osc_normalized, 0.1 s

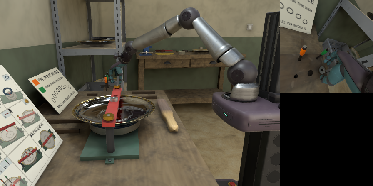R 618 -410 872, 0 0 -100, 78 -62 0, 44, tips 15 17 124, 24 76 125, 6 76 126, -10 40 66, -22 39 59. Base. Camera 530 814 1147, -5 -96 -28, -100 5 -1

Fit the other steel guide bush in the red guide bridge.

[-0.003, -0.001, -0.022, 0.000, 0.000, 0.000, 0.14, 0.000, 0.015, 0.000, 0.000, -0.016, 0.000, 0.003, -0.019, 0.000, 0.000, 0.000, 0.000, 0.000, 0.000, 0.000, 0.000, 0.000, 0.000]
